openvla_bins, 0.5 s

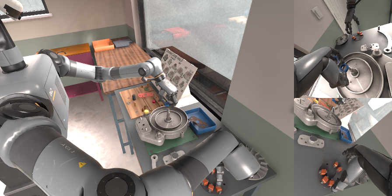R 272 271 623, 8 82 56, 23 -56 79, 96, tips 17 -13 122, 29 106 123, 6 107 125, -13 40 66. L 113 34 858, 3 85 53, -84 -28 48, 14, tips 18 -25 108, 26 -65 109, 6 -44 72, -13 -41 64. Base. Camera 702, -8 -81 -58

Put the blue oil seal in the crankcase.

128 128 128 128 128 128 255 128 128 128 128 128 128 128 128 128 128 128 128 131 138 127 127 125 125 34 128 128 129 128 128 128 128 128 129 128 129 129 128 128 128
